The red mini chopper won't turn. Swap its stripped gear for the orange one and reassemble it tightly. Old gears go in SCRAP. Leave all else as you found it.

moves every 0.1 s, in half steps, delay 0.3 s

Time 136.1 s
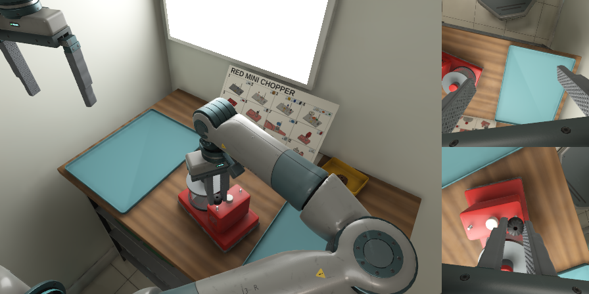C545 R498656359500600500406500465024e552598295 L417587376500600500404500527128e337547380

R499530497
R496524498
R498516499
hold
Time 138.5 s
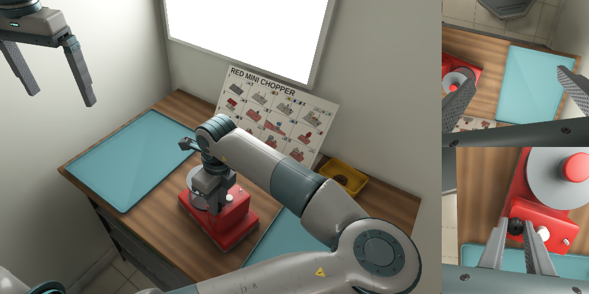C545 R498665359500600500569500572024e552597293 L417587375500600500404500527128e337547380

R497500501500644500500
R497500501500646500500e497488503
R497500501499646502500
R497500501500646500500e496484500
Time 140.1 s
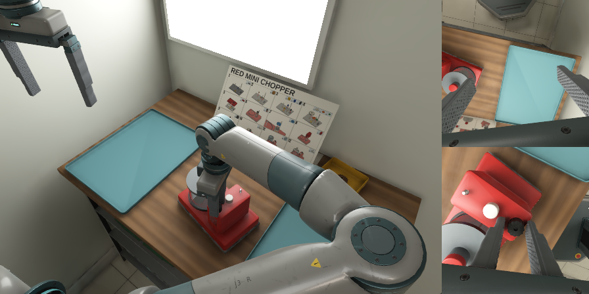C545 R498666359500600500464500407033e550589292 L417587376500600500404500527128e337547380

R498498499500374500500
R498498499502360501500
R496498498502356501500e505516502
R497498497502356501500
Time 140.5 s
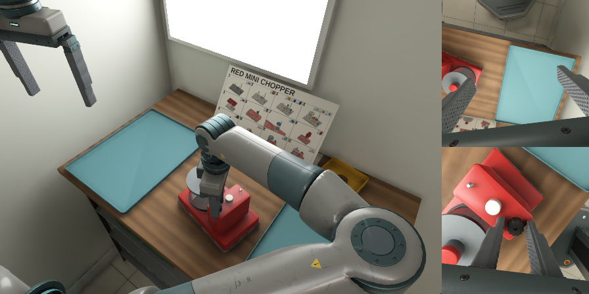C545 R498665359500600500477500403033e550590292 L417587376500600500404500527128e337547380

R499498497501356498500e503510503
R499498497501354498500
R498498499500354500500
R496498498500354500500e502510505
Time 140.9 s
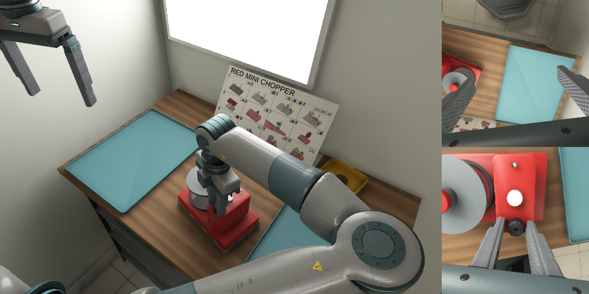C545 R498665359499600500561500421033e551592293 L417587376500600500404500527128e337547380

R496498498500356500500
R496498498502356501500
R498498499500356500500e503512503
R498498499500354500500
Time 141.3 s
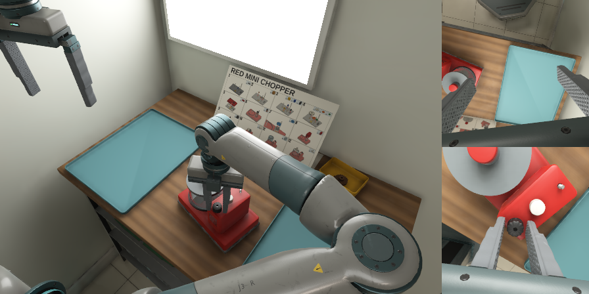C545 R498665359500600500600500493033e551595293 L417587376500600500404500527128e337547380

R498498499500354500500
R498498499500354500500e503512503
R499498497500354500500
R499498497500356500500
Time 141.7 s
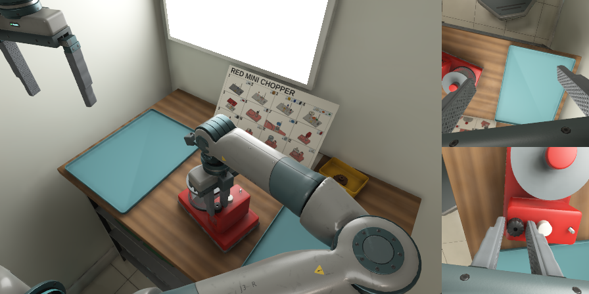C545 R498666359500600500579500561033e552597293 L417587376500600500404500527128e337547380

R497498497500356500500e501508503
R496498498500362500500
R496498498500400500500
hold
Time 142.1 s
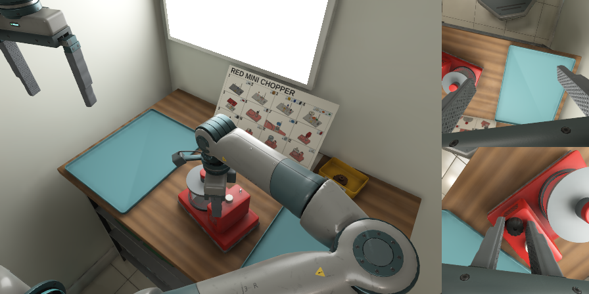C545 R498665359500600500497500600033e552599293 L417587376500600500404500527128e337547380

hold
R498498499500496500481
hold
hold
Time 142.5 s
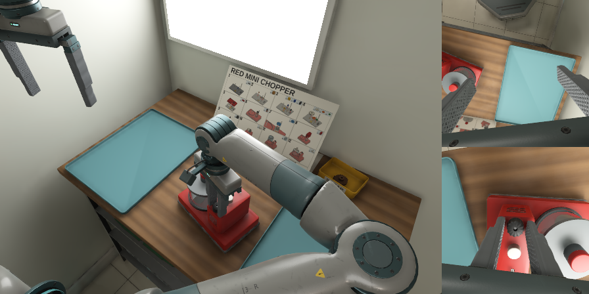C545 R498666359500600500439500579033e552600294 L417587376500600500404500527128e337547380

hold
R499496497500508500500
R499498497500546500500
R499498497500590500500e497492501
R498498499500626500500
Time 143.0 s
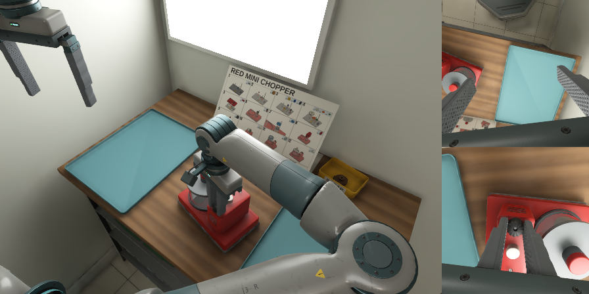C545 R498666359500600500437500578024e552600294 L417587376500600500404500527128e337547380

R498498499500640500500
R498498499500644500500e497490501
R499498497498644499500
R499498497498646499500e496482500
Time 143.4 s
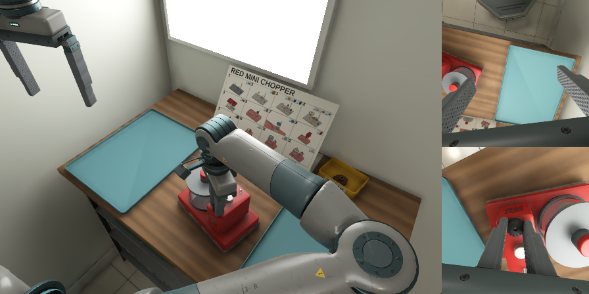C545 R498666359500600500473500596024e552599293 L417587376500600500404500527128e337547380

R499498497498646499500
R499498497498646499500
R499498497498646499500e497486503
R499498497498646499500
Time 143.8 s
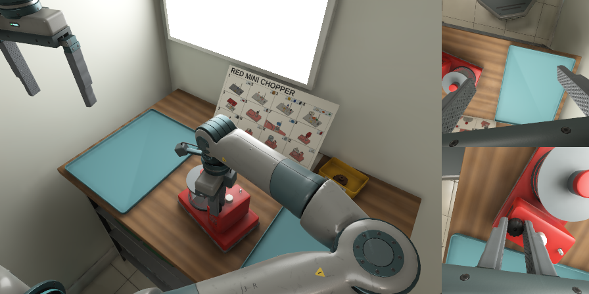C545 R498666359500600500553500585024e552598293 L417587376500600500404500527128e337547380

R499498497500646500500
R499498497500644500500e495486502
R499498497500644500500
R499498497500644500500
